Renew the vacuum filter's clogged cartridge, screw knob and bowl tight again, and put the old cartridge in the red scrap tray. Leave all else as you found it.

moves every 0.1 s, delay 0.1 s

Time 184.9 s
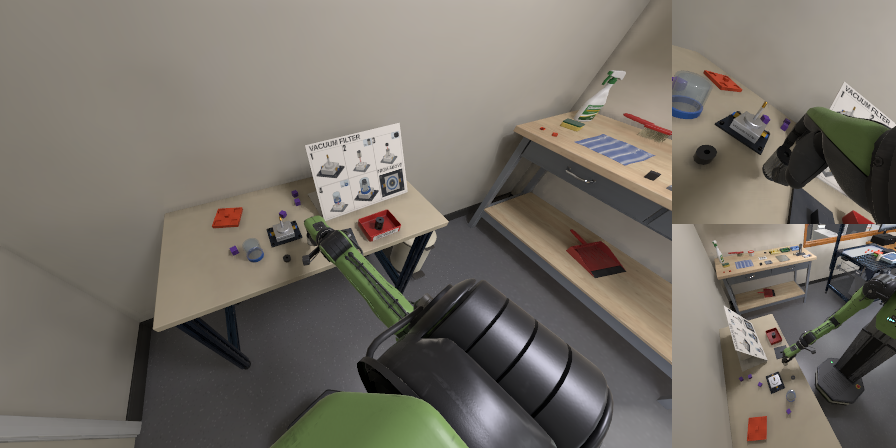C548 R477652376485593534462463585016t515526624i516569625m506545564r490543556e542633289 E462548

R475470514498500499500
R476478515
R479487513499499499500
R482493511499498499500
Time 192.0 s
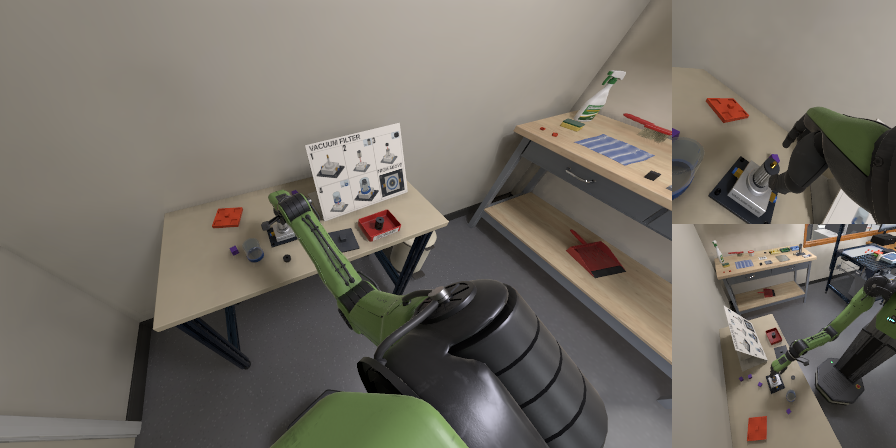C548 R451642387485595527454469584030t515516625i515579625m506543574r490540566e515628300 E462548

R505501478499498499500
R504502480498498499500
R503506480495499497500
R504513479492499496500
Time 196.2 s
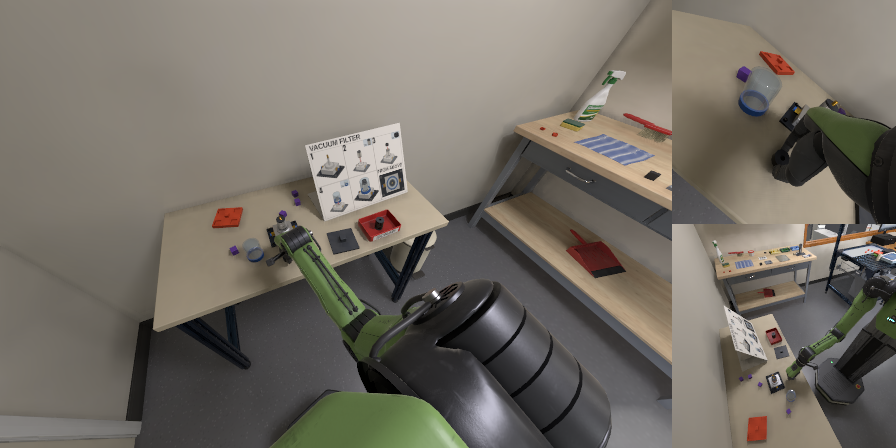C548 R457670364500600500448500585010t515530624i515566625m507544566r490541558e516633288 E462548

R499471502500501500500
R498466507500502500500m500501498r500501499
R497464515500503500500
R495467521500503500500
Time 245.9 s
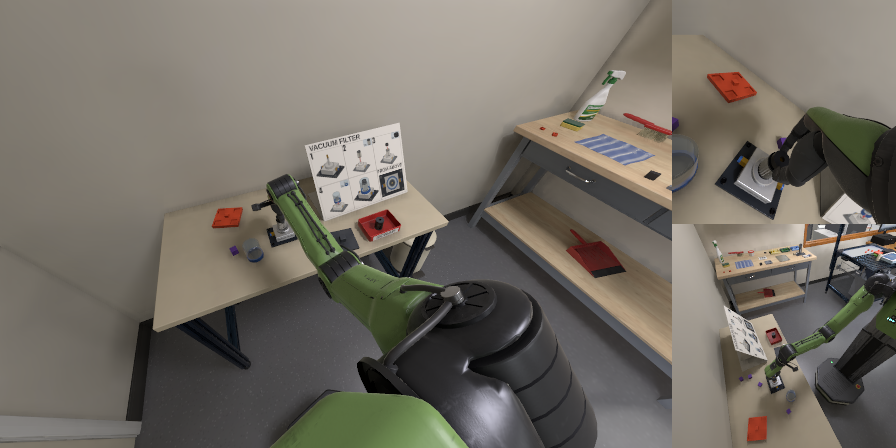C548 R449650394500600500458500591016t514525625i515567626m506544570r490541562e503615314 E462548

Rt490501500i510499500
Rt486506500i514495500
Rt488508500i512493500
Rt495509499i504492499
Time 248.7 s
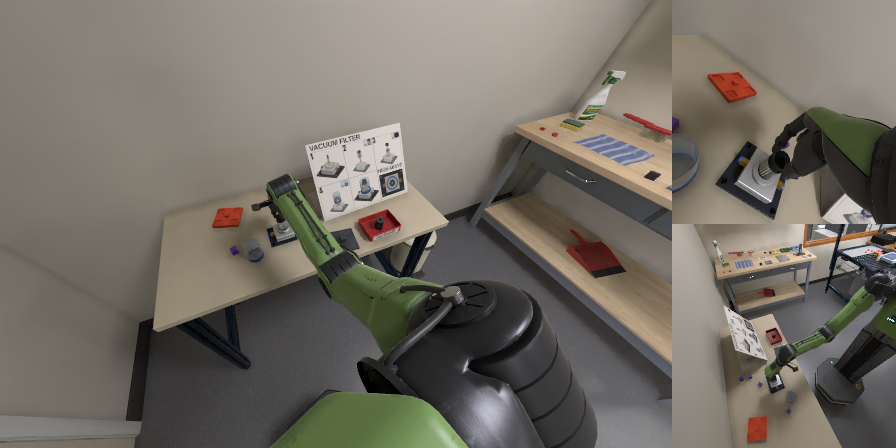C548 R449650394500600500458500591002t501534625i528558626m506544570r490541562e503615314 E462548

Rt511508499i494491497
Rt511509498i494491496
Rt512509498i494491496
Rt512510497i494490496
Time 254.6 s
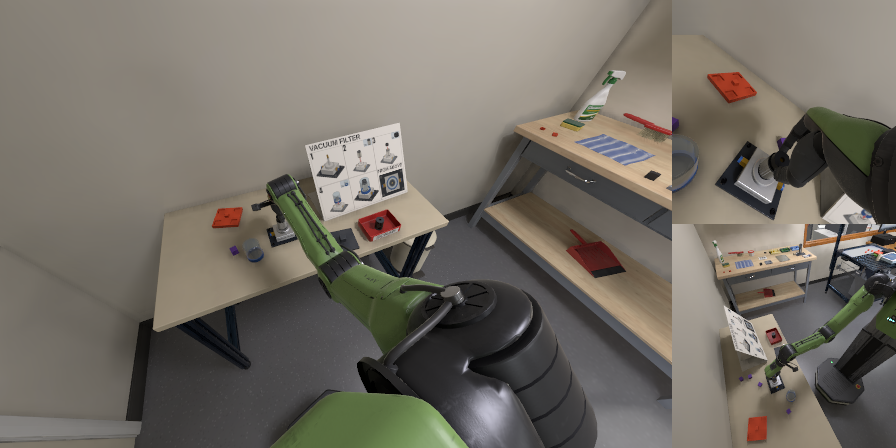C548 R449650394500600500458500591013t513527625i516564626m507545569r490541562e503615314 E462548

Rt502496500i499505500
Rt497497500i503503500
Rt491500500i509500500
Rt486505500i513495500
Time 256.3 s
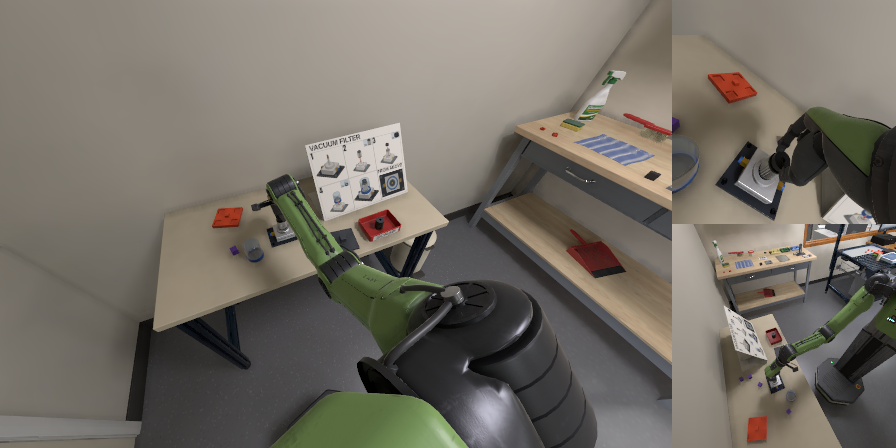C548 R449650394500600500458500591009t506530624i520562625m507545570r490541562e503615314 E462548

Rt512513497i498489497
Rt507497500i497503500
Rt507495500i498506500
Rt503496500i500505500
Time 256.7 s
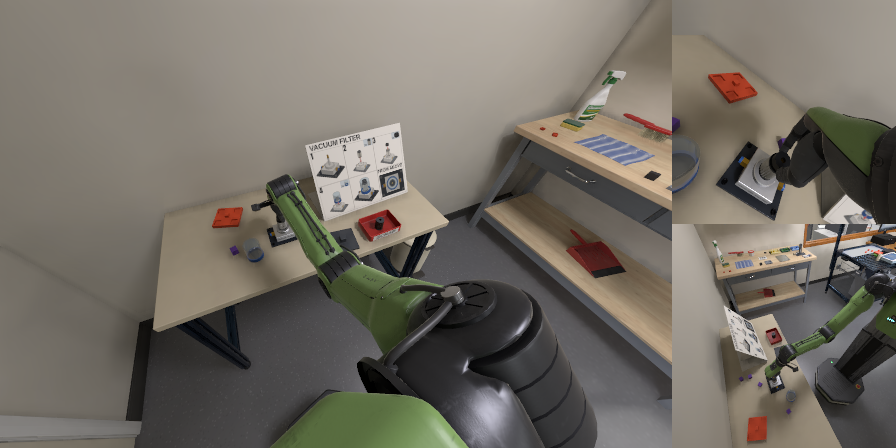C548 R449650394500600500458500591014t512527624i516565626m507545570r490541562e503615314 E462548

Rt495499500i507502500
Rt488503500i512497500
Rt486507500i514493500
Rt490508500i509492500
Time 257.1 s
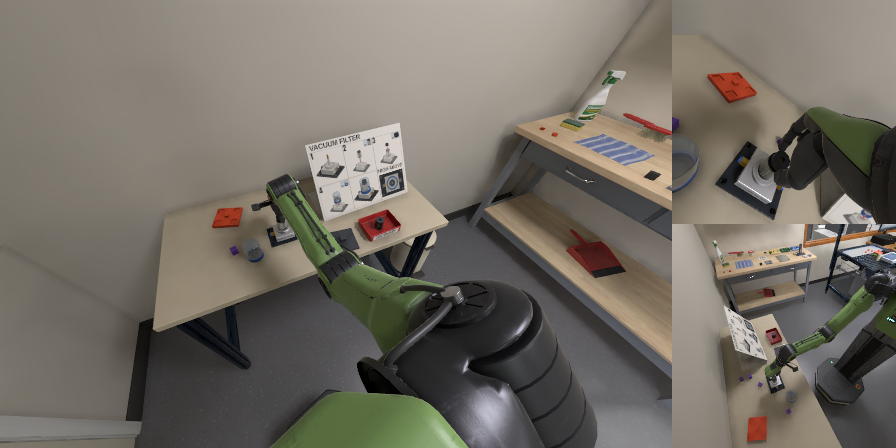C548 R449650394500600500458500591015t505526624i525567626m507545570r490541562e503615314 E462548

Rt499509500i502491499
Rt507511499i495489497
Rt510512498i493488496
Rt511508499i494491497
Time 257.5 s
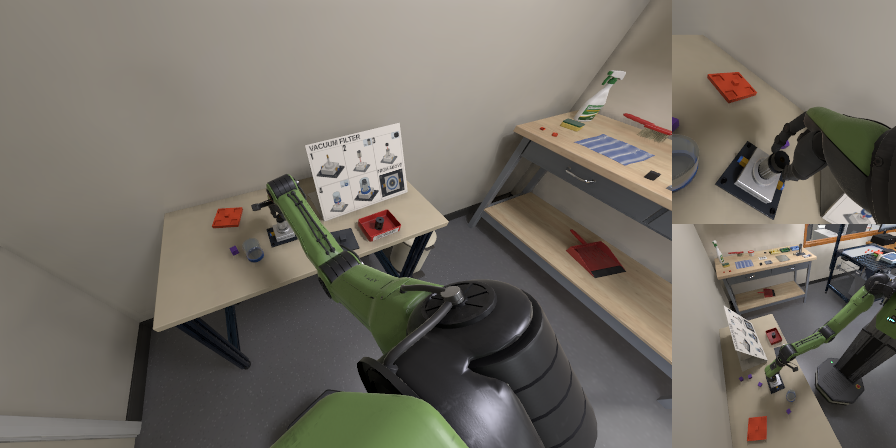C548 R449650394500600500458500591002t501535624i529558625m507545570r490541562e503615314 E462548

hold
Rt512507499i494492497
Ri493492497
Rt514508498i493492496
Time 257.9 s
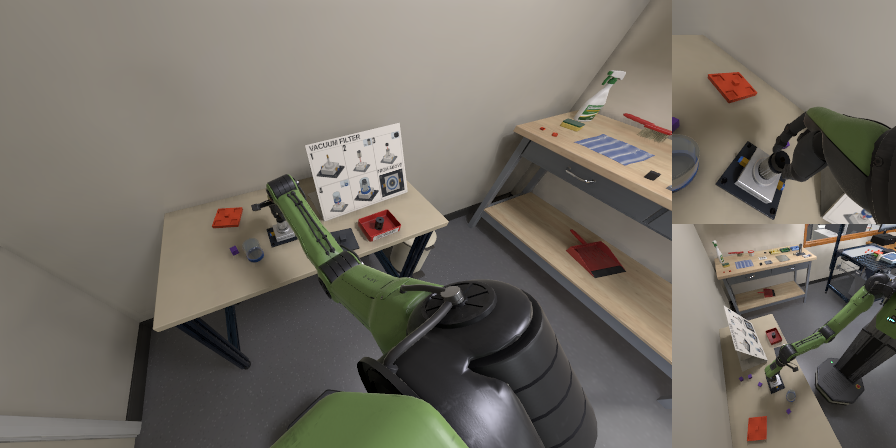C548 R449650394500600500458500591004t501534624i527559625m507545570r490541562e503615314 E462548

Rt515508498i493491496
Rt516509497i494491496
Rt517510498i495490497
Rt517512498
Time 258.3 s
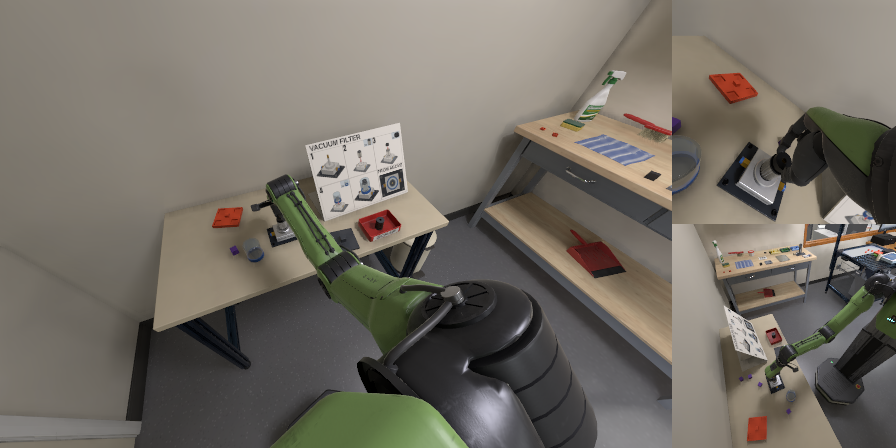C548 R449650394500600500458500591008t502530623i519562625m507545570r490541562e503615314 E462548

Rt513498501i496503500
Rt513495501i497506500
Rt512495501i498506500
Rt499498500i504503500
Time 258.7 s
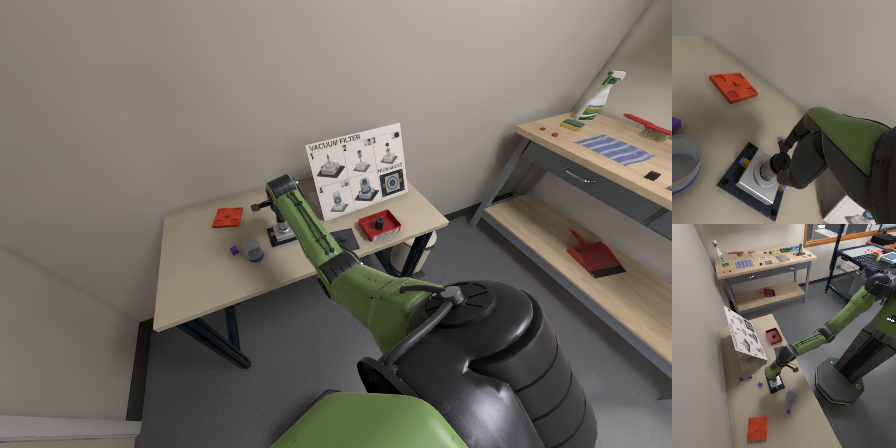C548 R449650394500600500458500591015t513526624i515567626m507545570r490541562e503615314 E462548

Rt490501500i510499500
Rt486505500i514495500
Rt487508500i512493500
Rt495509500i505492499
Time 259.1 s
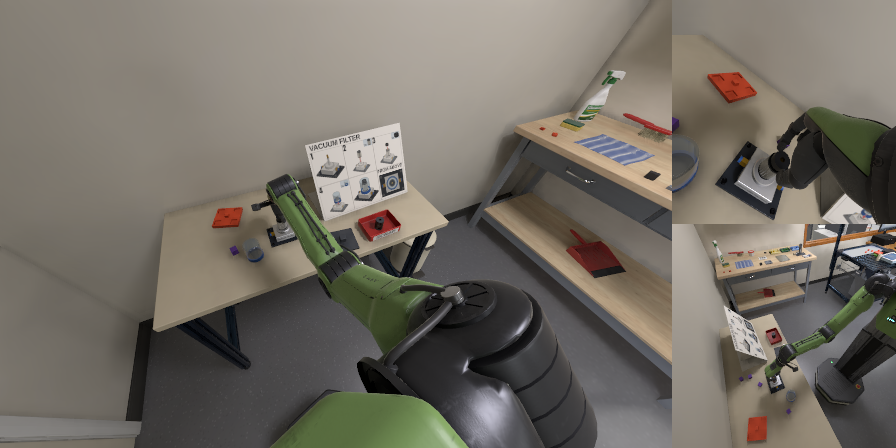C548 R449650394500600500458500591013t502527624i528565626m507545570r490541562e503615314 E462548

Rt504511499i497490498
Rt510513499i493488497
Rt511508500
hold
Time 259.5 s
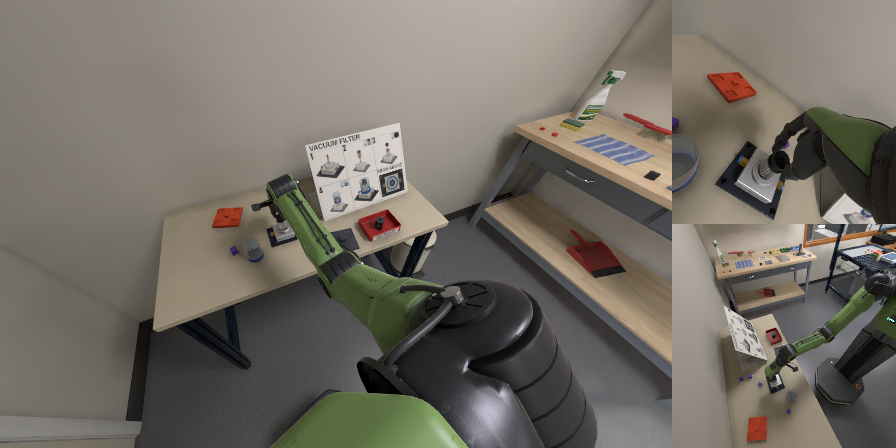C548 R449650394500600500458500591002t501535624i528559625m507545570r490541562e503615314 E462548

Rt511507499i495491497
Rt512507498i494492496
Rt513507497i493492496
Rt514508497i493491496
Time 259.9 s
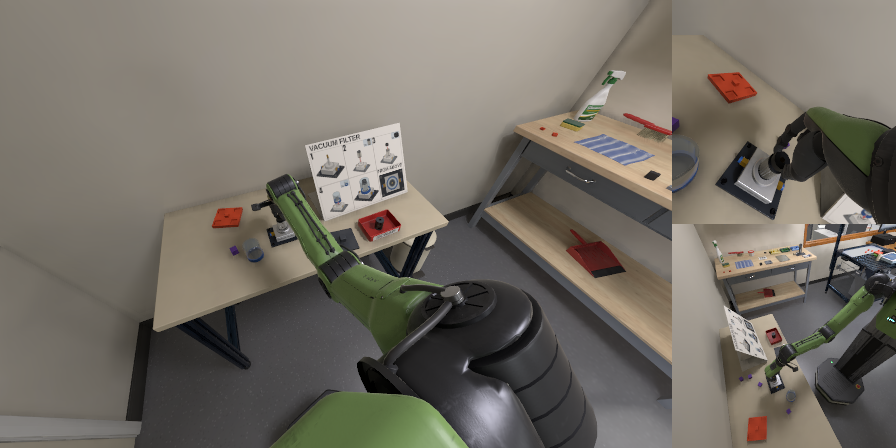C548 R449650394500600500458500591005t501533623i525560625m507545570r490541562e503615314 E462548

Rt516509498i494491497
Rt516510498i495491497
Rt517511498i496490497
Rt514510498i497490497
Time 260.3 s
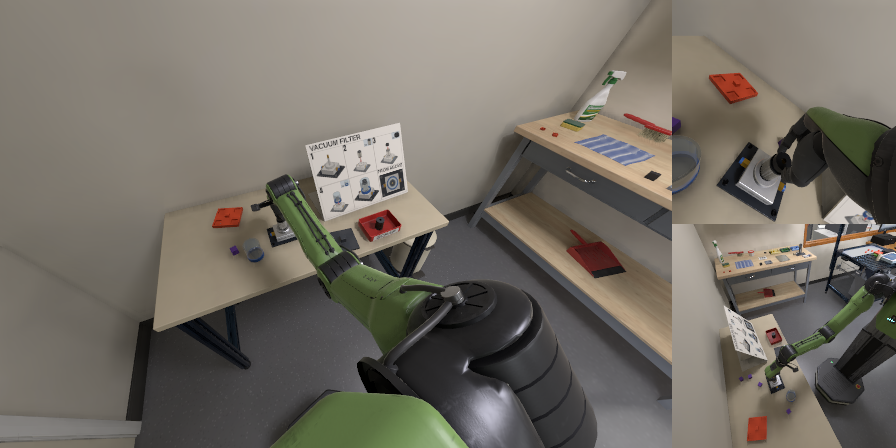C548 R449650394500600500458500591008t502531623i518562626m507545570r490541562e503615314 E462548

Rt514505500i498495498
Rt514497501i498504499
Rt514494502i498507500
hold
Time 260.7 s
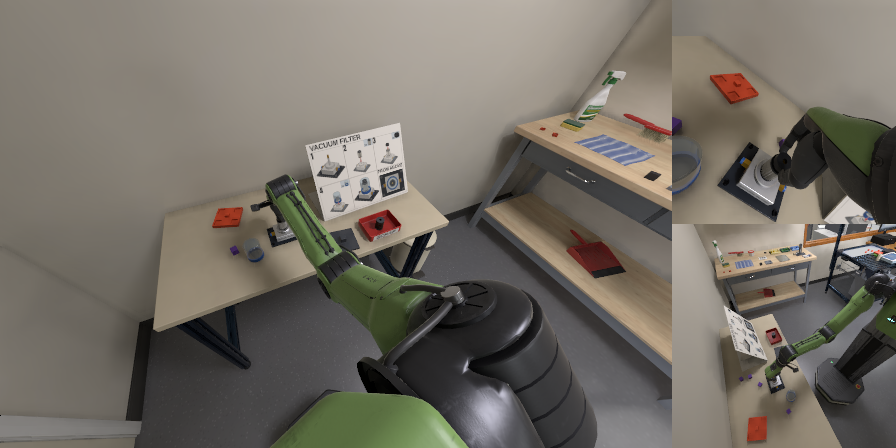C548 R449650394500600500458500591015t513526624i516567625m507545570r490541562e503615314 E462548

hold
hold
hold
hold
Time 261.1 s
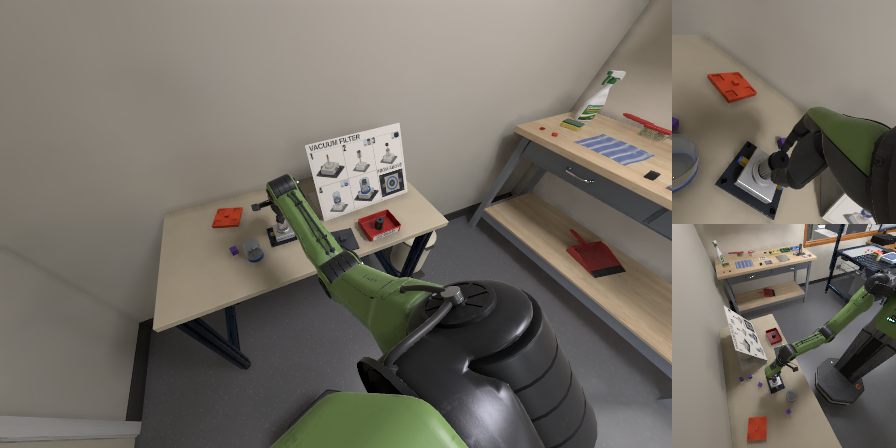C548 R449650394500600500458500591018t515524625i515569626m507545570r490541562e503615314 E462548

Rm500499503r500499502
Ri500501500m500499504r500499504
Rm499499504
R499493499t500492500i500509500
R499483499501500500500t500484500i500517500
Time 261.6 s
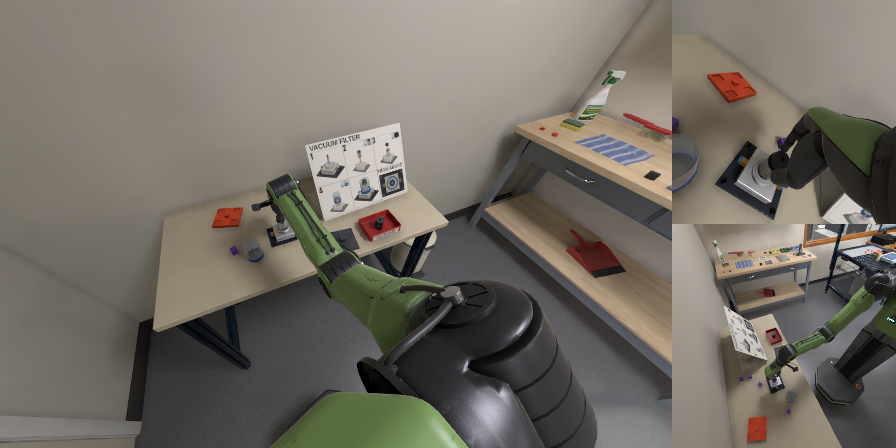C548 R449649394500600500458500591021t515522625i515572626m506544574r490540566e503615314 E462548

R497479495503498502500t500480500i500520500
R494481491506496503500
R492489489506495503500
R492496489506496503500
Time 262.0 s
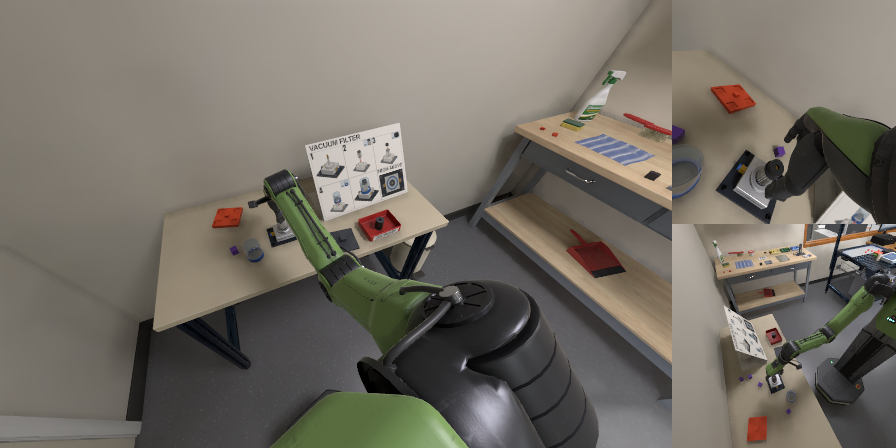C548 R447641391496600507454492588050t515503625i515591626m506544574r490540566e503617312 E462548

R492500490506496504500
R493501491506496503500
R492501488506496503500
R489502484506495504500
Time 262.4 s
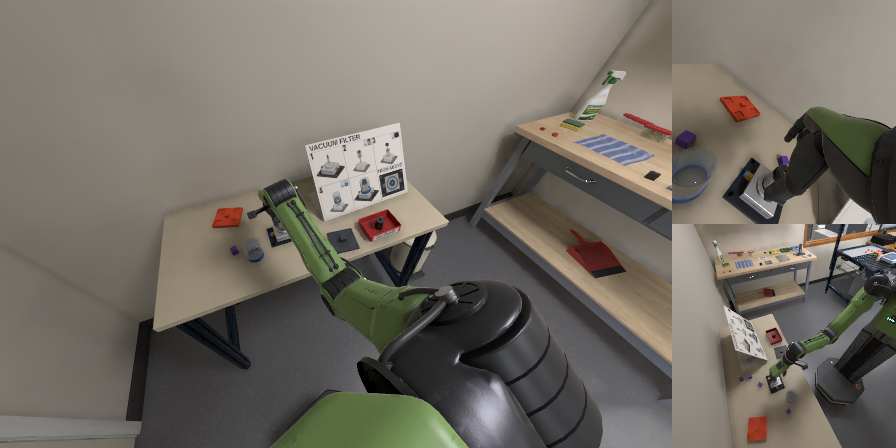C548 R444641387490598516449481584051t515502625i515592626m506544574r490540566e505622305 E462548

R487503483505495504500
R487503484504495503500
R486504485501495500500
R485505485497495498500
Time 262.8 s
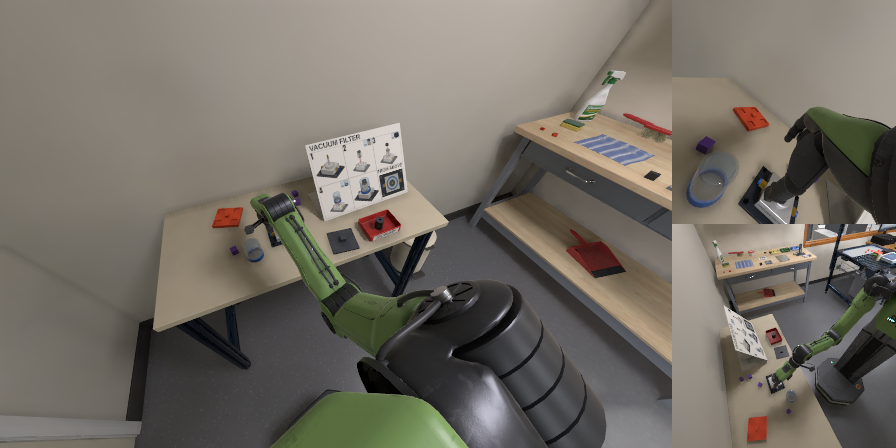C548 R438642380485597520444475579051t515502625i515592626m506544574r490540566e503626299 E462548

R483507483494494495500
R482508482492493493500
R484508484491494493500
R487508487492495493500
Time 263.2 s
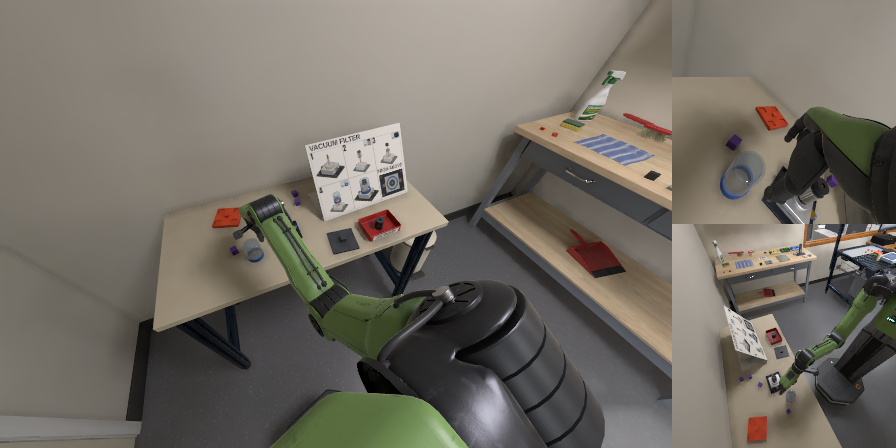C548 R431646373493599508435489575051t515502625i515592626m506544574r490540566e496623299 E462548

R489506489493495494500
R491504491495496495500
R494503494497497497500
hold
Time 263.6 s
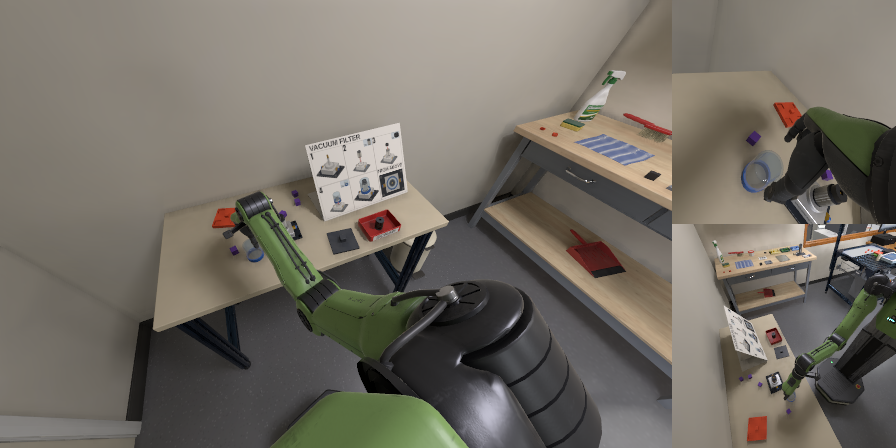C548 R428648369500600500430500571051t515502625i515592626m506544574r490540566e492620300 E462548

hold
hold
R500511500t500503500i500496500
R500522500
R500525500500501500500t500503500
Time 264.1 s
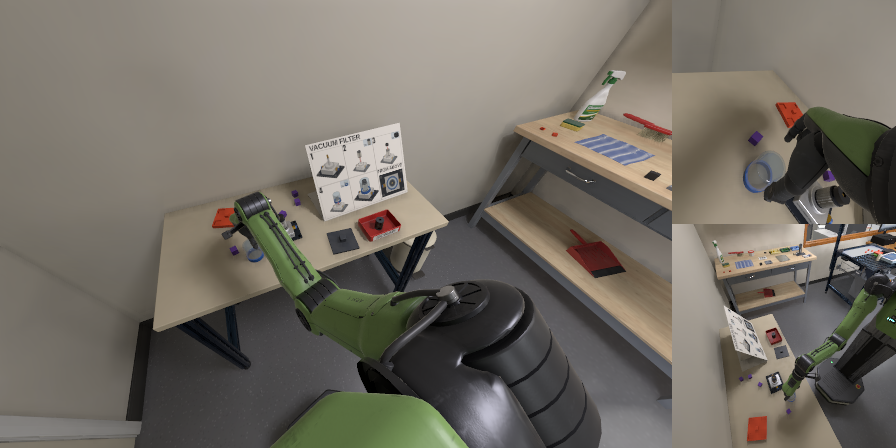C548 R427651369500600500430500571048t515503625i515589626m506544574r490540566e492621299 E462548

R500521501t500502500i500498500r500500499
R500516500t500508500i500492500m501500498r500500498
R500511500t500501500i500499500m501500500r500500499
Ri500503500r500500501
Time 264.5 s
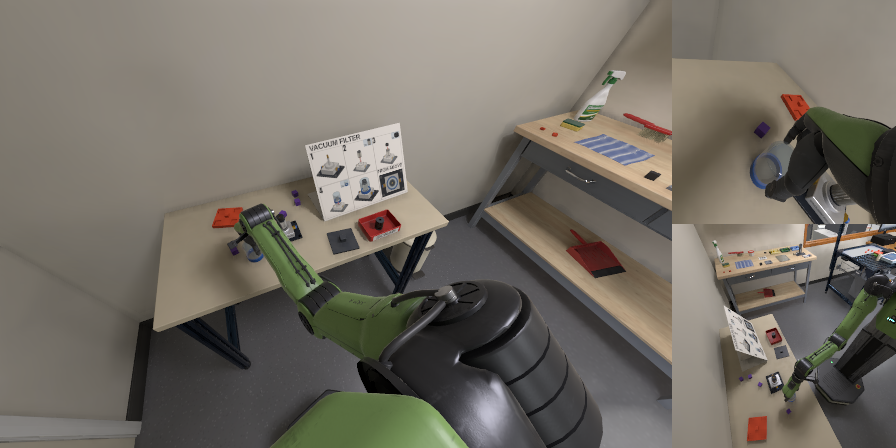C548 R427660369500600500430500572040t515509625i515583626m506544573r490540565e493621298 E462548

R500502500m500500501
hold
Rt500503500i500497500
hold
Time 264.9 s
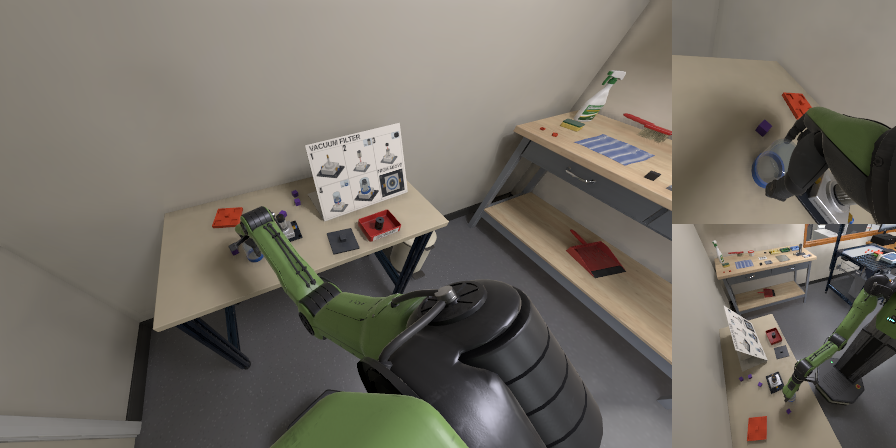C548 R427661369500600500430500572044t515507625i515587626m507544574r490540566e493621298 E462548

Ri500496500
Rt500503500i500496500
Ri500496500
Ri500496500
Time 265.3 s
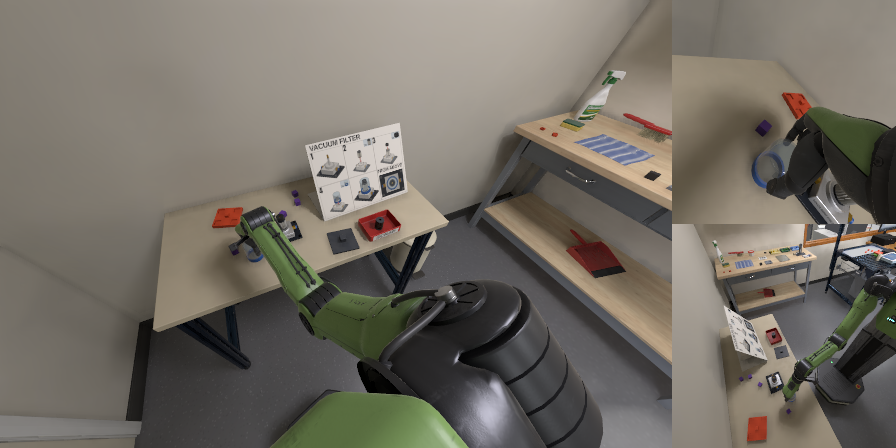C548 R427661369500600500430500572037t515511625i515582626m506544574r490540566e493622298 E462548

Rt500503500i500496500
Ri500495500
Rt500499500i499500500
Rt500505499i500494499m500500499r500500499
Rt501512498i501488498m500500497r500500497
Rt501518498i502483497
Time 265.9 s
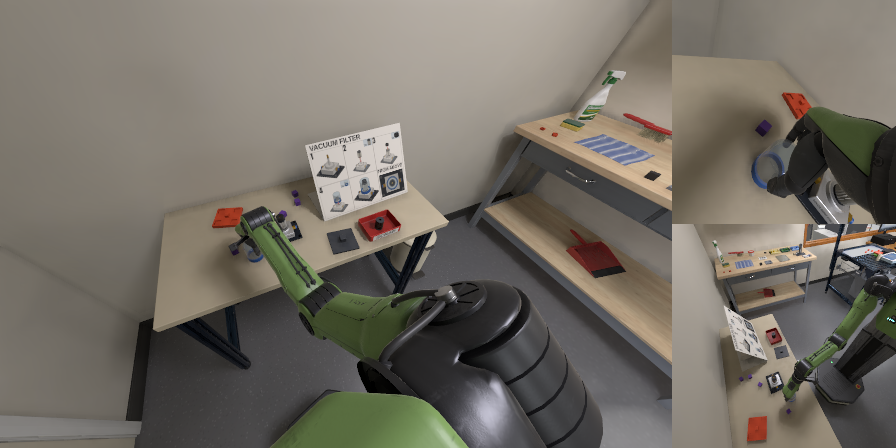C548 R427661369500600500430500572034t515512624i515578625m506544574r490540566e493622298 E462548

Rm500500497r500500497
Rt501519498i502482497m500500497r500500497
Rm500500497r500500497
Rm500500497r500500497
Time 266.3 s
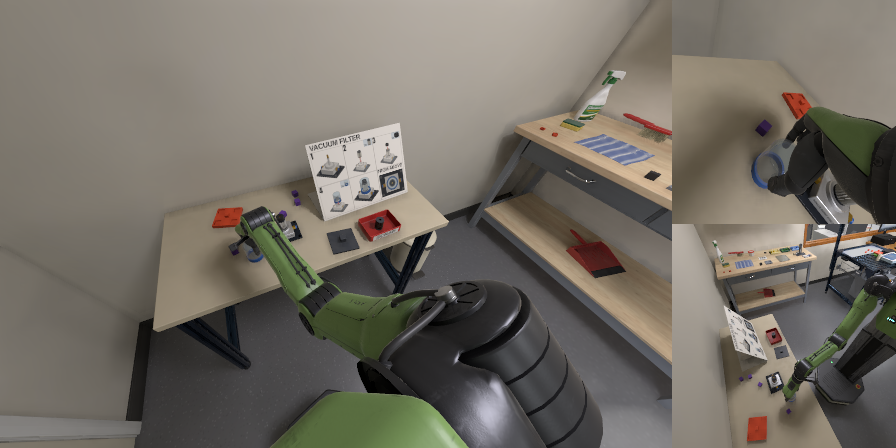C548 R427661369500600500430500572033t515513624i516578625m507544569r490540561e493622298 E462548

hold
R500495500m500500497r500501497
R500487500
R500478500m500500497r500501498
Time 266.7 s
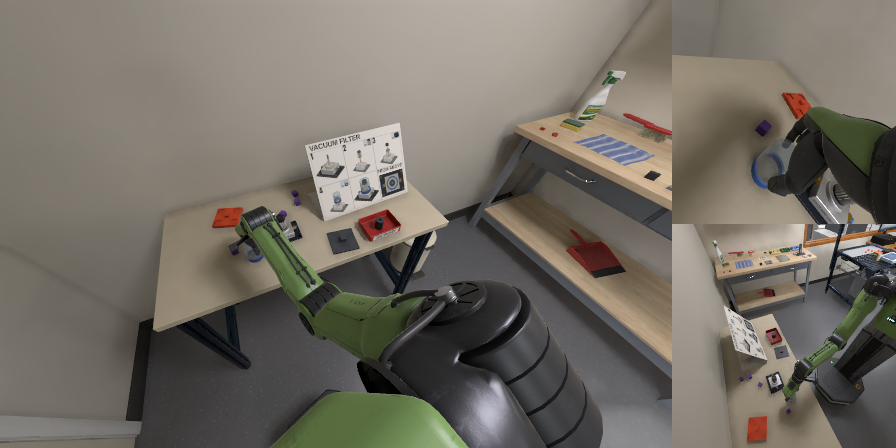C548 R427659369500600500430500572033t515513625i516578625m507544566r490541558e493621298 E462548

R502470502
R506465507500503500500m500501498r500501499
R512463515500506500500
R516467519500508500500
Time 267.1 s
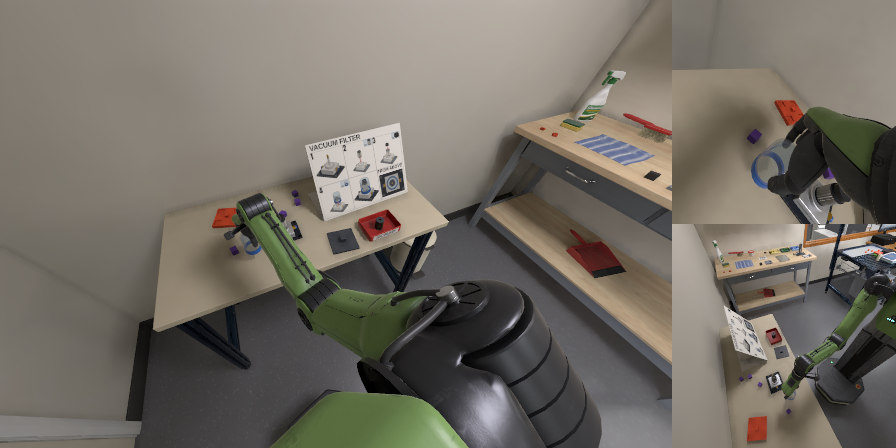C548 R429646371499600500432499574033t515513625i516578625m507545563r490542556e493619303 E462548

R518473521500508500500
R517482519499508499500
R515487517500507500500
R514492515500506500500
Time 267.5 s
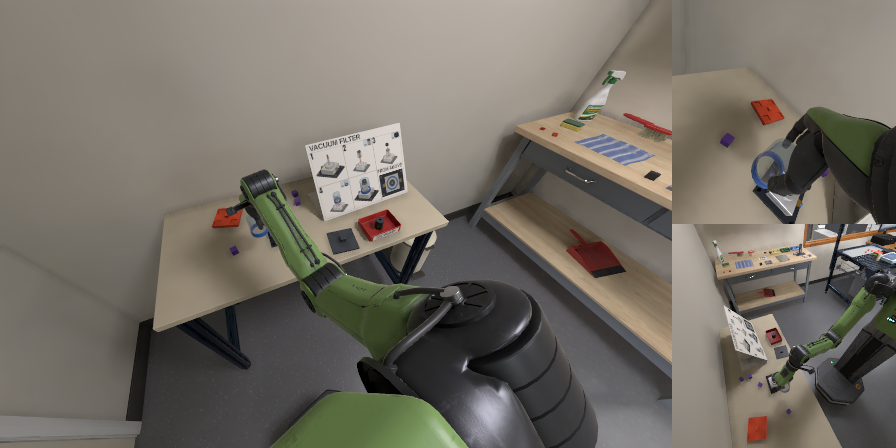C548 R437635379500600500442500581033t515513625i516578625m507545563r490542556e495615309 E462548

R514493517500507500500
R515494518500507500500
R516494518500507500500
R515495517500507500500
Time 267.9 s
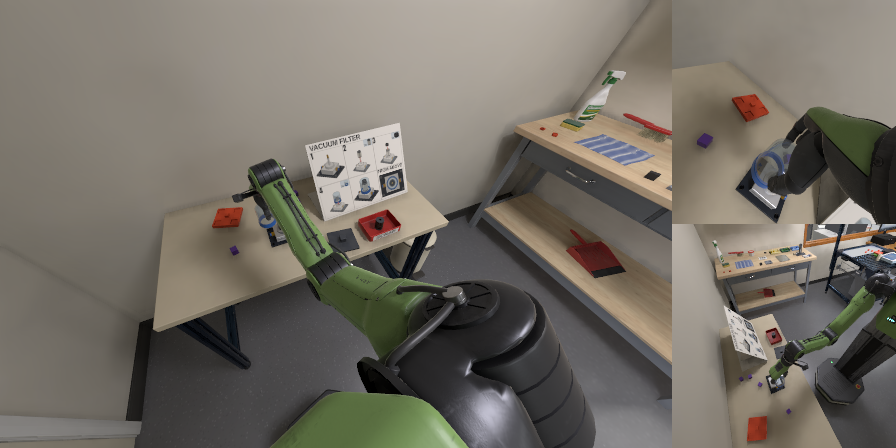C548 R443633387500600500451500587033t515513625i516578625m507545563r490542556e498613314 E462548

R513496515500506500500
R511501513501505500500
R509506510501504500500
R506508506
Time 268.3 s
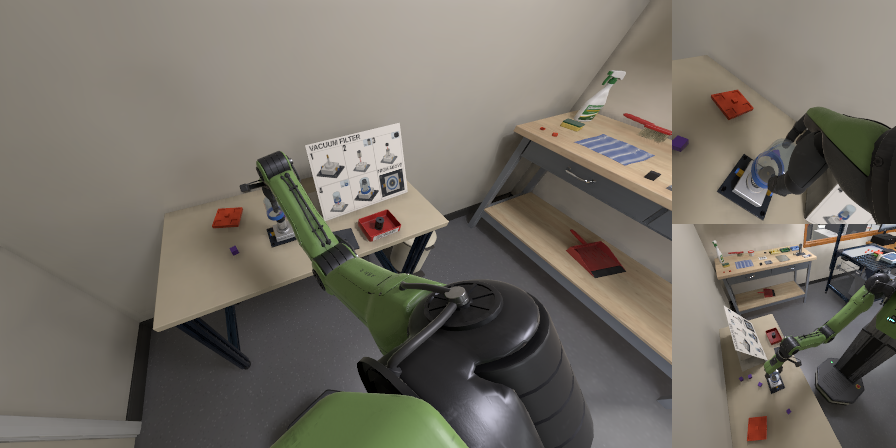C548 R448632393499600500458499591033t515513625i516578625m507545563r490542556e501611317 E462548

hold
R501501500
hold
hold
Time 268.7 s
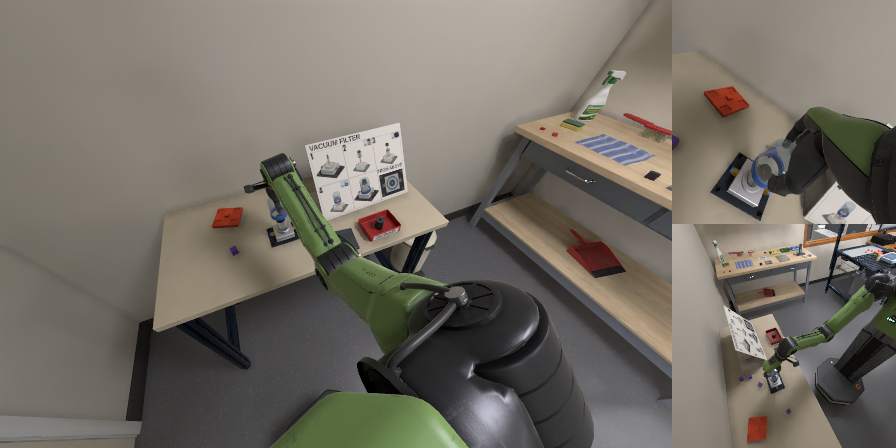C548 R449634394500600500459500591033t515513625i516578625m507545563r490542556e501612317 E462548

R500508500
R500517500
R500522499499500500500
R500522499
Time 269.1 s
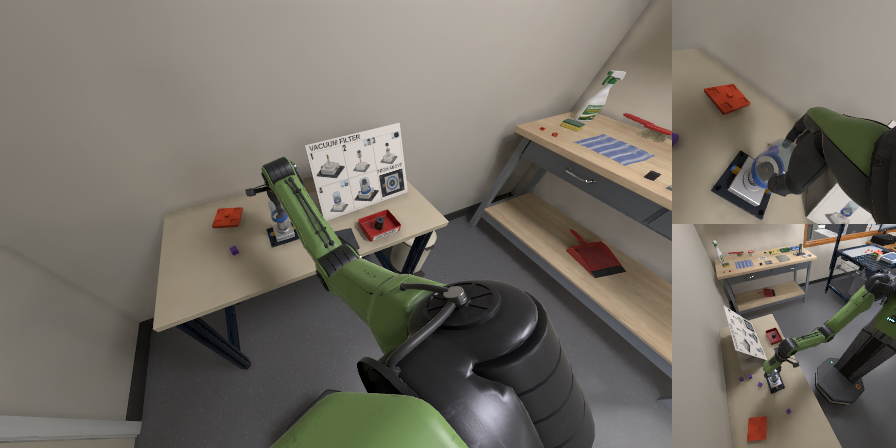C548 R450639394500600500459500591033t515513625i516578625m507545563r490542556e502613316 E462548

R500522500500499500500
R500521500
R500517500
R500512500
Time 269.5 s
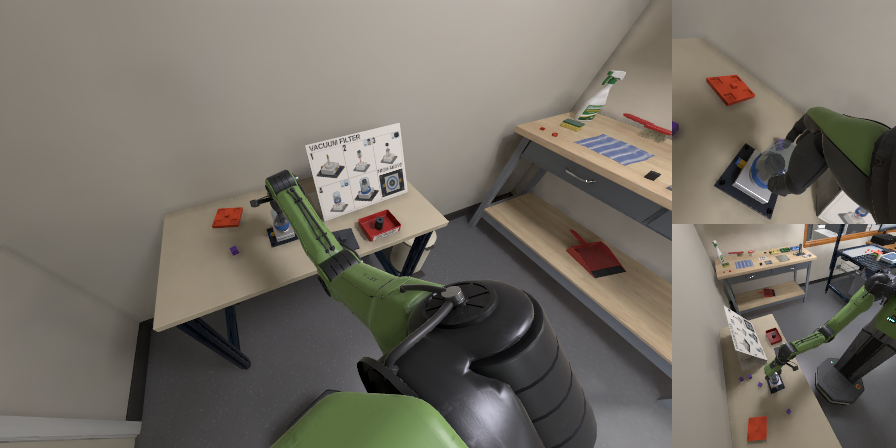C548 R450649394500600500459500591033t515513625i516578625m507545563r490542556e503615314 E462548

R500507500
R500504499
R500502499
hold
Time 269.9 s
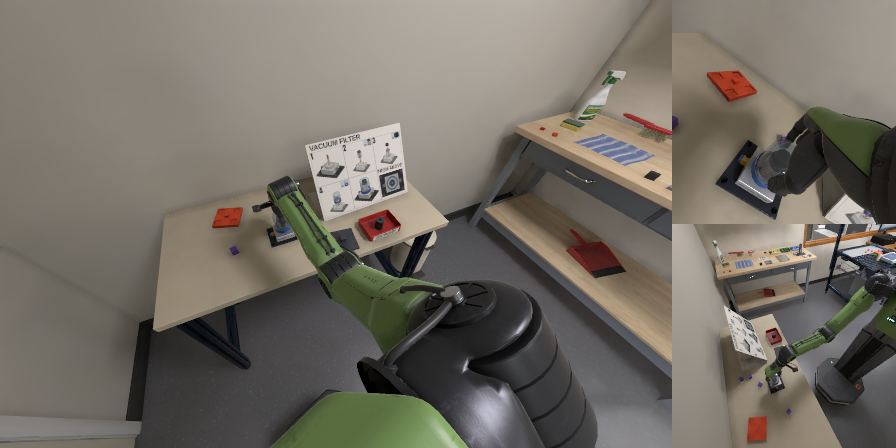C548 R449651394500600500459500591033t515513625i516578625m507545563r490542556e503615314 E462548

hold
R500500500
Rt501512499i501489499m500500501r500500501
Rt500499500i500499500m500500502
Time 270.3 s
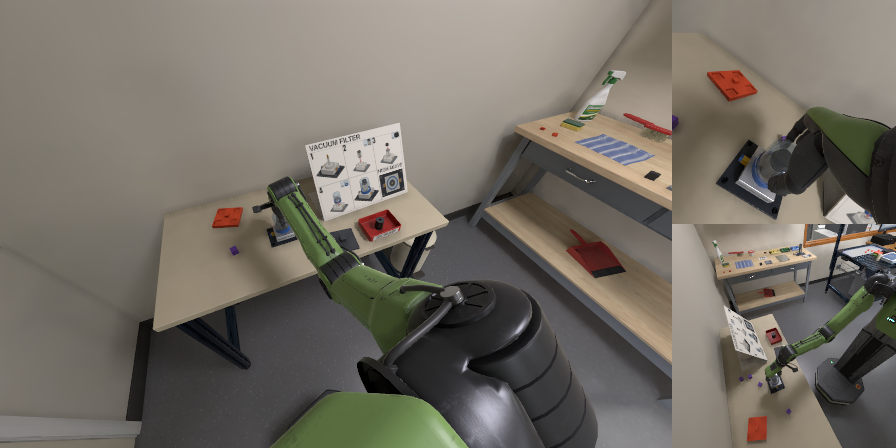C548 R450652394500600500459500591033t515514625i516578625m507545563r490542556e503615314 E462548

Rt500495500i501504500r500499502
Rt494496500i505503500m500500502r500499502
Rt486500500i513500500m500500502r500499503
Rt481505500i519495500m500500503
